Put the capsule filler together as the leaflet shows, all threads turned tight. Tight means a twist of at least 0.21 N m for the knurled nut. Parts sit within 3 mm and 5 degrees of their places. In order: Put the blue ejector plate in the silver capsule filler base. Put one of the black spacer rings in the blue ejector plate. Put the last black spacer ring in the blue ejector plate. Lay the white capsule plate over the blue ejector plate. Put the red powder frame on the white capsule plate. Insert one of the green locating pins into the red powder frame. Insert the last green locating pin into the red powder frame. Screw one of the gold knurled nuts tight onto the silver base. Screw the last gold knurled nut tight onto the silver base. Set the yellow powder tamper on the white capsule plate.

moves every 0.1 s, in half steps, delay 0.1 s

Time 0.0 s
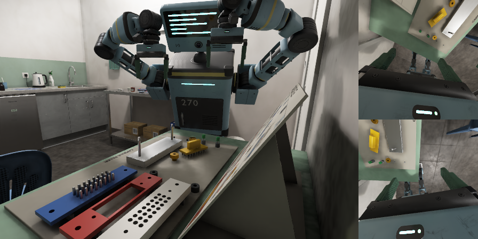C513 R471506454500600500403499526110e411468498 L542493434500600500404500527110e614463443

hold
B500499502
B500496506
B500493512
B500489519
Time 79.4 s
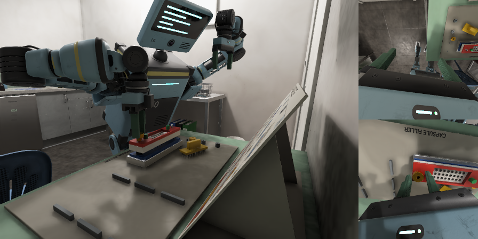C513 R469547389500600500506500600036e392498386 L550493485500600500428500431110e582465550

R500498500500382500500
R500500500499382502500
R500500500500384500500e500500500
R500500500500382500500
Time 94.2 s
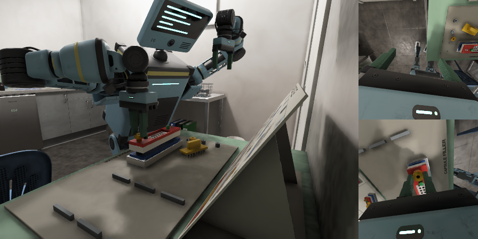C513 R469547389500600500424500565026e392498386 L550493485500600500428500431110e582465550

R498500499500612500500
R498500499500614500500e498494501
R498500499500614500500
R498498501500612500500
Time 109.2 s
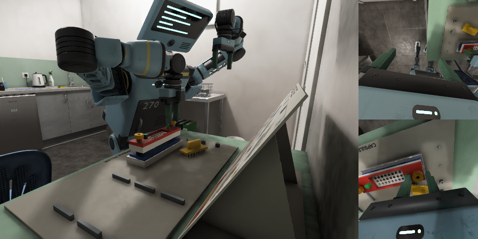C513 R493547430500600500544500590036e431486384 L550493485500600500428500431110e582465550

R500500500500382500500
R500500500500382500500
R498500499499380502500e503516497
R500500500500382500500
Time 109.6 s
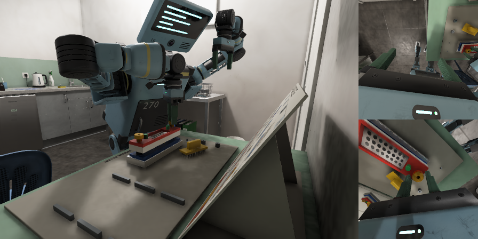C513 R493547430500600500458500591036e432491383 L550493485500600500428500431110e582465550

R500500500500382500500
R500500500500382500500e502510499
R500500500499382502500
R500500500500382500500
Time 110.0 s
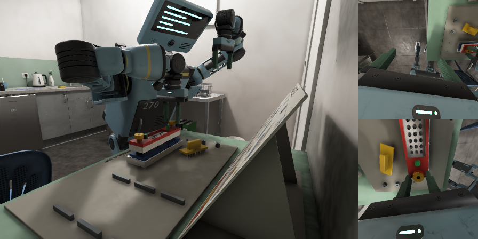C513 R493546430500600500404500527036e432494382 L550493485500600500428500431110e582465550

R500500500500380500500e502514499
R500500500500382500500
R500500500499382502500
R500500500499382502500e506512500
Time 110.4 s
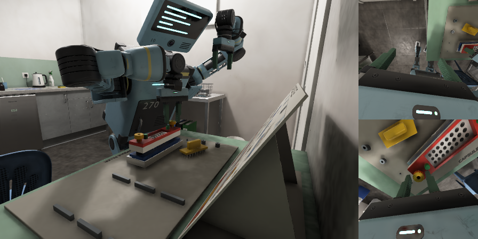C513 R493546430500600500418500443036e433497382 L550493485500600500428500431110e582465550

R500500500500380500500
R500500500500382500500
R500500500500382500500e502514499
R500500500500390500500
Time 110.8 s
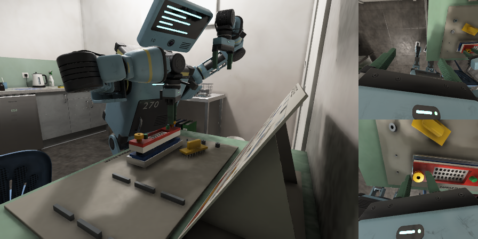C513 R493546430500600500491500400036e434500381 L550493485500600500428500431110e582465550

R500500500499428502500
hold
R500500500500496500500
hold
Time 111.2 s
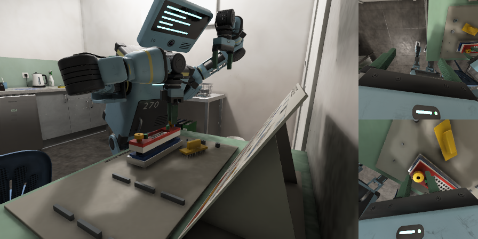C513 R493546430499600500533500406036e435502381 L550493485500600500428500431110e582465550

R500500500500508500463
R500500500500550500500
R500500500500594500500e498486501
R500500500500614500500
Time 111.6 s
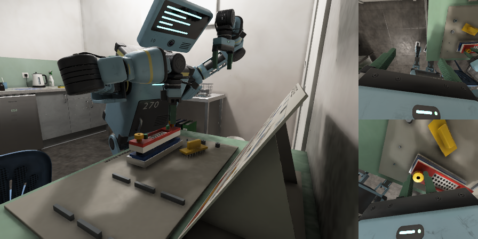C513 R493546430499600500509500400027e434502381 L550493485500600500428500431110e582465550

R500500500501616498500e495480503
R500500500501618498500
R500500500500620500500
R499500502500620500500
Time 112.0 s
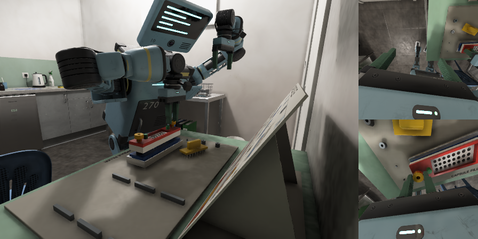C513 R493546430500600500430500429027e433498382 L550493485500600500428500431110e582465550

R499500502500618500500e499480504
R499500502500618500500
R499500502501618498500
R501500502501618498500e499486504
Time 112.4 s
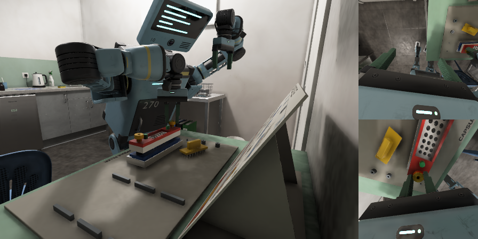C513 R493546430499600500400499508027e433495382 L550493485500600500428500431110e582464550

R501500502500618500500
R501500502500620500500
R502500501501620498500e495484503
R502500501501618498500
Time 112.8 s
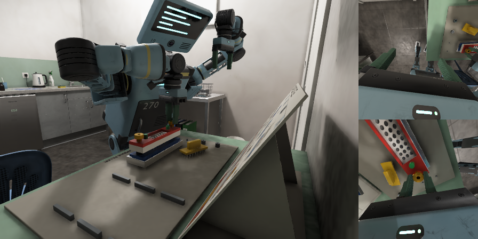C513 R493546430499600500443500582027e432492383 L550493485500600500428500431110e582465550

R502500501501618498500e496480505
R502500501500618500500
R502500501500618500500
R502500501499620498500e498480506
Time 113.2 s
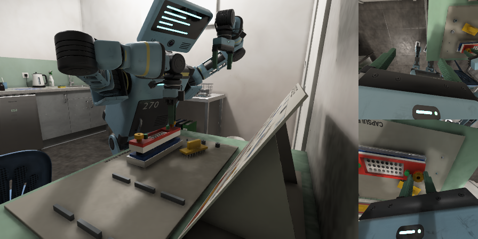C513 R493547430499600500526500597027e432488383 L550493485500600500428500431110e582465550

R502500501499618498500
R502500501500618500500
R502500501500618500500e500478506
R502500501501618498500
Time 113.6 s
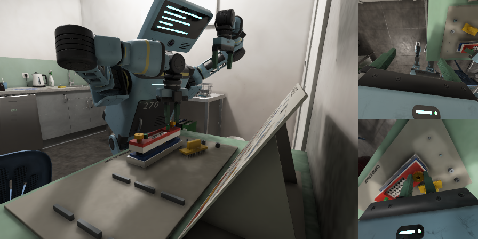C513 R493547430499600500591501542027e431485384 L550493485500600500428500431110e582465550

R502500501501620498500
R502500501501620498500e498480508
R502500501500610500500
R502500501500570500500
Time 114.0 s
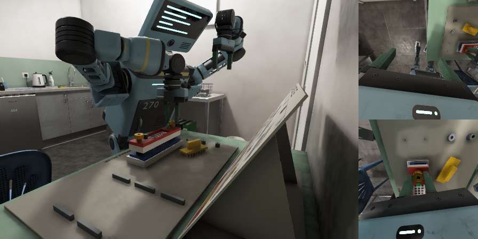C513 R493547430500600500594500467027e431480386 L550493485500600500428500431110e582465550

hold
hold
hold
R502500501500452500510e499504498
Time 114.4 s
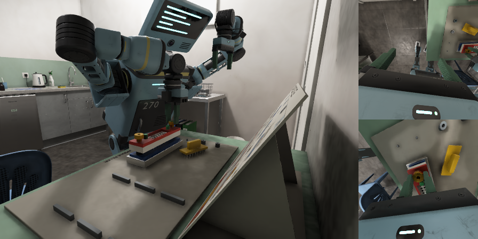C513 R493547430499600499580500439027e431479386 L550493485500600500428500431110e582465550

R502500501500402500509
R500500500500382500500
R498500499500382500500e500518494
R498500499500382500500
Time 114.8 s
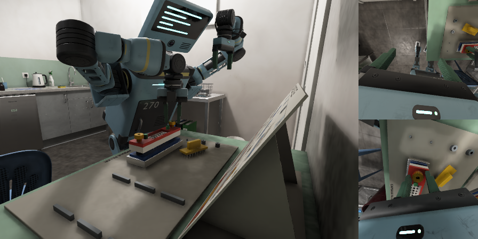C513 R493547430500600500600500502036e431482385 L550493485500600500428500431110e582465550

R500500500500382500500
R500500500500382500500e502520494
R500500500500382500500
R500500500499382502500e505512497
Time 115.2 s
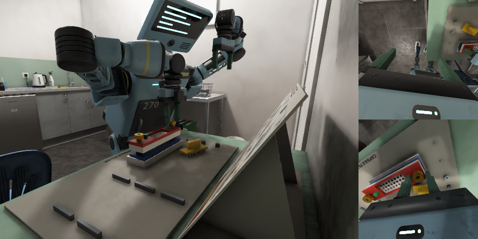C513 R493547430500600500563500578036e431486384 L550493485500600500428500431110e582465550

R500500500499382502500
R500500500500382500500
R500500500500382500500e499514496
R498500499500382500500
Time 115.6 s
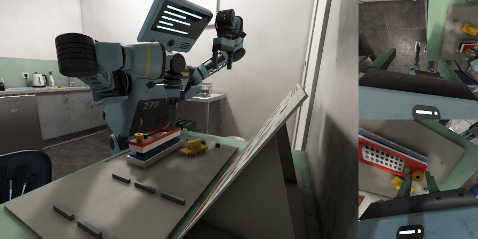C513 R493547430500600500491500600036e432490383 L550493485500600500428500431110e582465550

R500498500500382500500
R500500500500382500500e501516496
R500500500500382500500
R500500500500382500500
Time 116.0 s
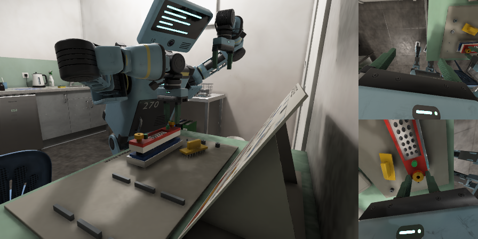C513 R493546430500600500412500548036e432493382 L550493485500600500428500431110e582465550

R500502500499382502500e506512500
R500500500499382502500
R500498500500382500500
R501498498500382500500e501512498
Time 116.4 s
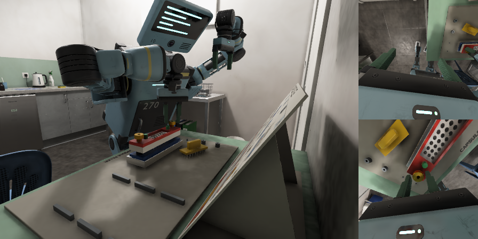C513 R493546430500600500407499463036e433496382 L550493485500600500428500431110e582465550

R500502500500382500500
R500500500500382500500
R500500500499384502500e504510499
R500500500499382502500
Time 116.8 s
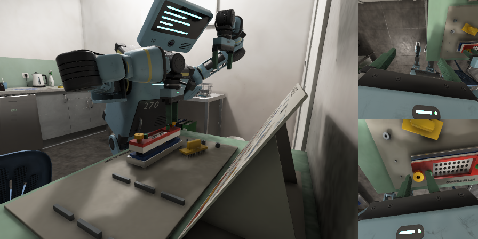C513 R493546430500600500468500405036e433500381 L550493485500600500428500431110e582465550

R500500500500390500500
R500502500500430500500
hold
R500500500500496500500
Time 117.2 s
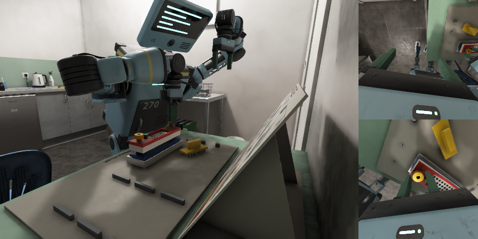C513 R493546430500600500530500405036e434502381 L550493485500600500428500431110e582465550

hold
hold
R500500500500550500464e499488502
R500500500500598500500
R500500500500616500500
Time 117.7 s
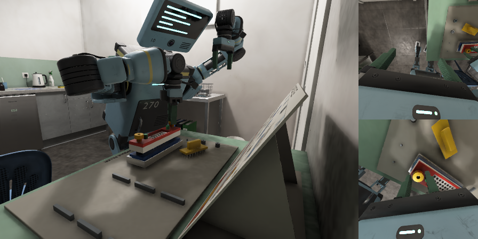C513 R493546430499600500518500402028e434501381 L550493485500600500428500431110e582465550

R500500500500618500500e496482501
R500500500500618500500
R500500500498618499500
R500500500498618499500e496484501
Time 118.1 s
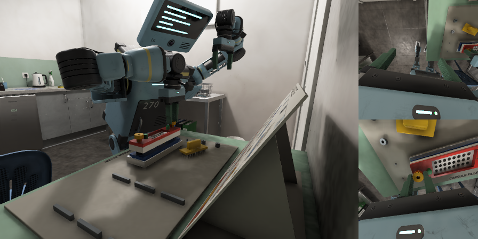C513 R493546430499600500437499422027e433498382 L550493485500600500428500431110e582465550

R500500500501618498500
R500500500501618498500
R500500500500620500500e499482504
R502500501500618500500
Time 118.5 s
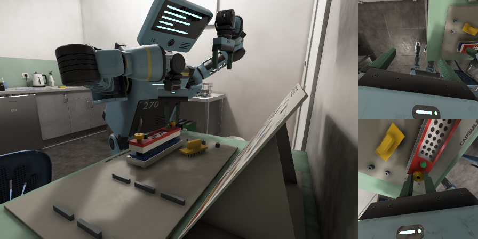C513 R493547430500600500400500499027e433496382 L550493485500600500428500431110e582465550

R502500501501618498500
R502500501501618498500e495484503
R502500501500618500500
R502500501498620499500
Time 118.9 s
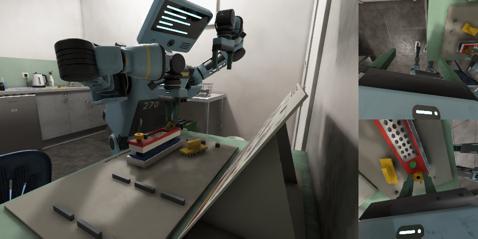C513 R493547430500600500434500576026e432492382 L550493485500600500428500431110e582465550

R502500501498620499500e499480504
R502500501501618498500
R502500501501618498500
R502500501501618498500e495480505
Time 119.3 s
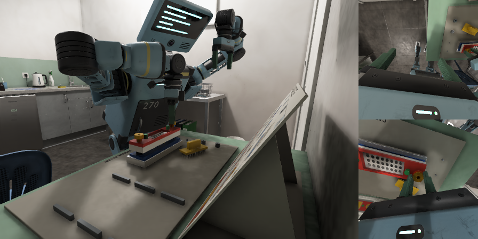C513 R493547430499600500516500599026e432488383 L550493485500600500428500431110e582465550

R502500501500618500500
R502500501500618500500
R502500501500618500500e498480506
R502500501500618500500
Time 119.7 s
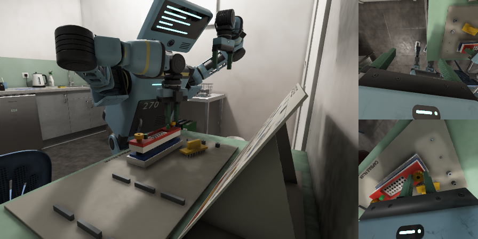C513 R493547430499600500586501551026e431485384 L550493485500600500428500431110e582465550

R502500501499618498500
R502500501499618498500e498478508
R502500501501610498500
R502500501500570500500
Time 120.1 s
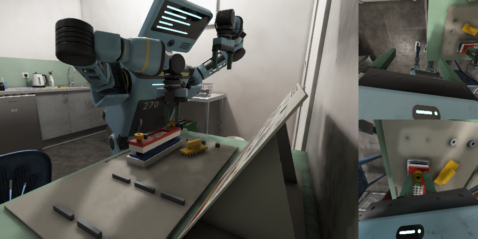C513 R493547430500600499594500467027e431480386 L550493485500600500428500431110e582465550

R502500501500526500500
hold
hold
R502500501500452500510
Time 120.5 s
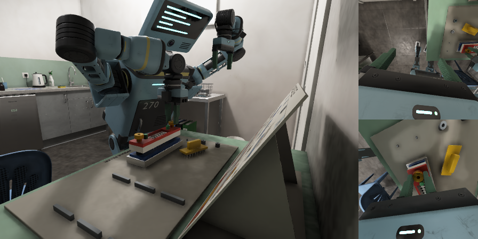C513 R493547430499600499580500439026e431479386 L550493485500600500428500431110e582465550

R502500501500404500500e500514494
R500500500500382500500
R498500499500382500500
R498500499500382500500e503518497
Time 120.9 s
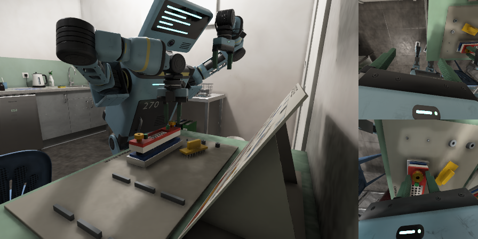C513 R493547430500600499600500491036e431482385 L550493485500600500428500431110e582465550

R500500500499382502500
R500500500499382502500
R500500500500382500500e500520494
R500500500500382500500
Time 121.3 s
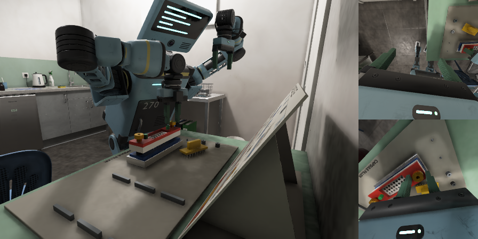C513 R493547430499600499571501570036e432486384 L550493485500600500428500431110e582465550

R500500500500384500500e503516497
R500500500499384502500
R500498500500384500500e501510498
R500500500500382500500
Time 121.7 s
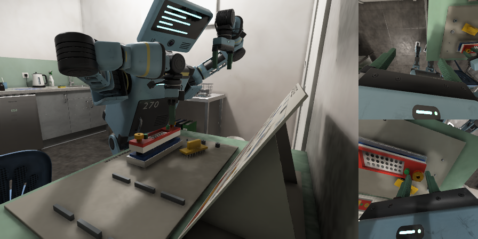C513 R493546430500600499493501600036e432490383 L550493485500600500428500431110e582465550

R500500500500382500500
R500500500499382502500e505514497
R500500500499382502500
R500500500500384500500
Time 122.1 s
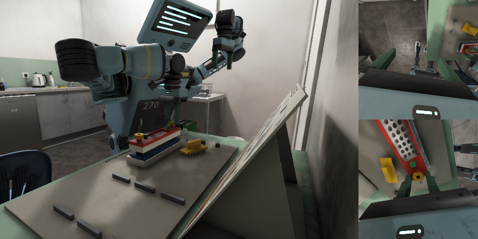C513 R493546430500600499419500559036e432493382 L550493485500600500428500431110e582465550

R500500500500384500500e502514499
R498500499500382500500
R500500500499382502500
R500500500499384502500e504512499
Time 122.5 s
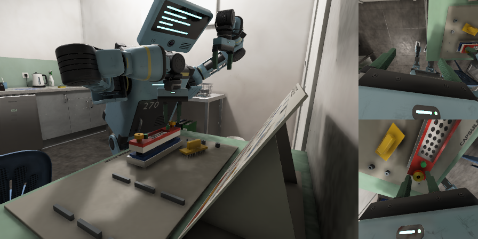C513 R493546430500600500403500476036e433496382 L550493485500600500428500431110e582465550

R500500500500382500500
R500500500500382500500e499510498
R500502500499382502500
R500500500499382502500
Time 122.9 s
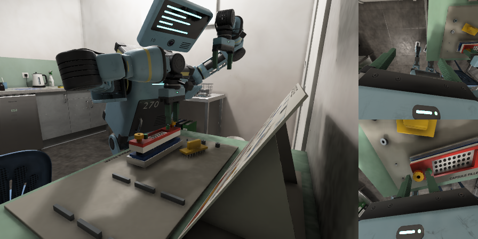C513 R493546430500600500455500411036e433499381 L550493485500600500428500431110e582465550

R500500500500392500500e501514498
R500500500500432500500
R500500500500474500500
hold
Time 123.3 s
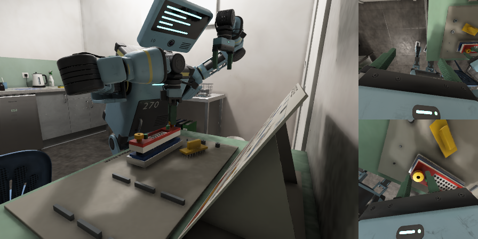C513 R493546430500600500525500403036e434502381 L550493485500600500428500431110e582465550

hold
R500500500500550500463
R500500500500598500500e498484501
R500500500500616500500
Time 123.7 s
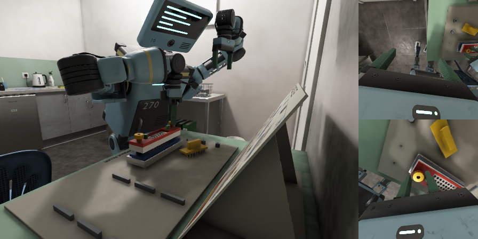C513 R493546430500600500514500401030e434502381 L550493485500600500428500431110e582465550

R500500500500616500500
R500500500500618500500e498484501
R500500500501618498500
R500500500501618498500
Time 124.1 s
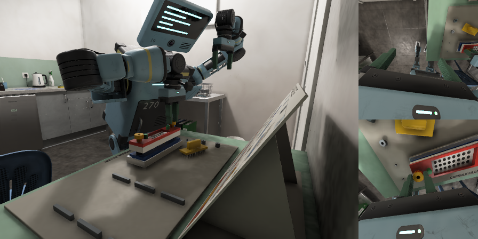C513 R493546430499600500434499425027e434498382 L550493485500600500428500431110e582465550

R499500502500618500500e496484501
R499500502500618500500
R499500502500616500500
R501500502501616498500e497482503
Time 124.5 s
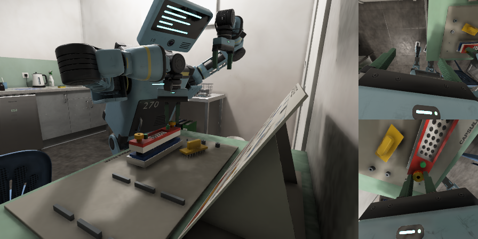C513 R493547430499600499400499502027e433495382 L550493485500600500428500431110e582464550

R502500501501618498500
R502500501501618498500
R502500501501618498500e495484503
R502500501500618500500
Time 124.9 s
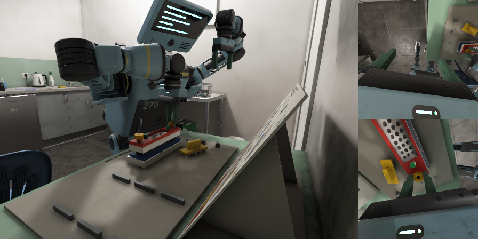C513 R493547430500600500437500577027e432492382 L550493485500600500428500431110e582465550

R502500501500616500500
R502500501501616498500e496480505
R502500501499618498500
R502500501500618500500
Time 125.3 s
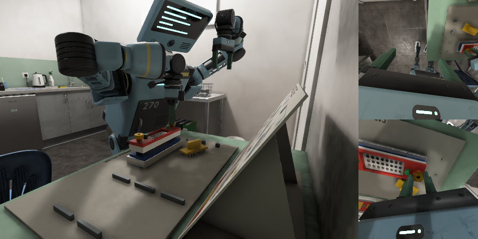C513 R493547430499600500518500598027e432488383 L550493485500600500428500431110e582465550

R500500500500618500500
R501500502501618498500e496480505
R501500502501616498500
R501500502500618500500
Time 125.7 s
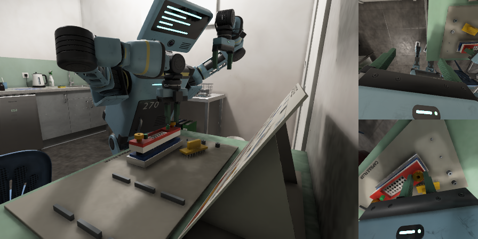C513 R493547430500600499587501550027e431485384 L550493485500600500428500431110e582465550

R501500502500618500500e498478506
R502500501501618498500
R502500501501610498500
R502500501500570500500
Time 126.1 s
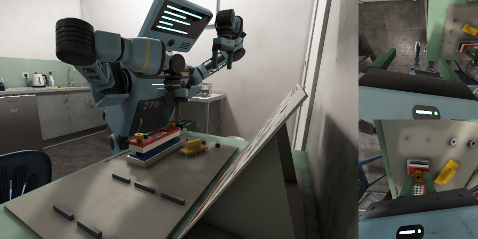C513 R493547430499600499597500477027e431481386 L550493485500600500428500431110e582465550

R500500500500526500500
hold
hold
R500498500500452500510e500502500
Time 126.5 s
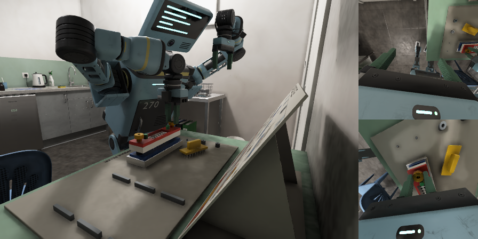C513 R493547430500600499579500439026e431480386 L550493485500600500428500431110e582465550

R500498500500404500500
R500498500500384500500
R500500500500384500500e502518494
R500502500500384500500
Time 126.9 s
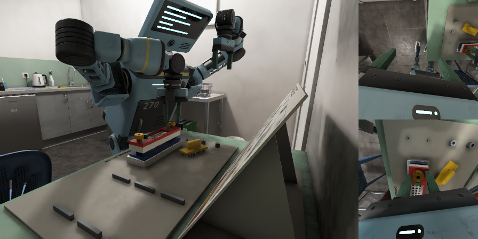C513 R493546430500600500599500490036e431482385 L550493485500600500428500431110e582465550

R500500500499384502500
R500500500499384502500e504516495
R501500498500384500500
R500500500500384500500
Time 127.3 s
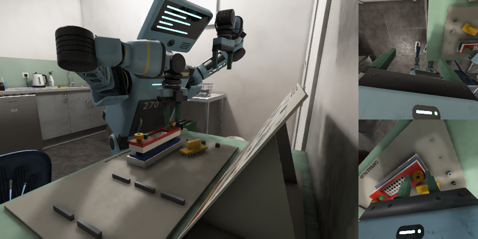C513 R493546430499600500573501568036e432486384 L550493485500600500428500431110e582465550

R500500500500384500500e501514496
R500500500500384500500
R500500500500384500500
R500500500500384500500e501516496
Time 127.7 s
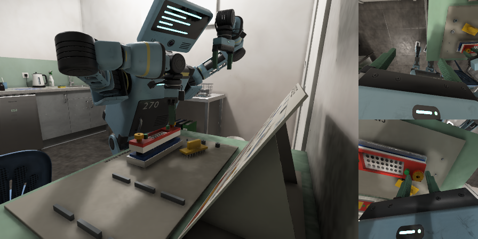C513 R493546430500600500496500600036e432489383 L550493485500600500428500431110e582465550

R500500500500384500500
R500500500500384500500e501510498
R500500500499384502500
R500500500499384502500
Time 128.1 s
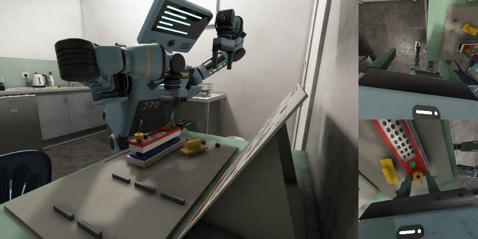C513 R493546430500600500421500562036e432493382 L550493485500600500428500431110e582465550

R500500500500384500500
R500500500500386500500e502512499
R500500500500384500500
R500500500500384500500e502510499
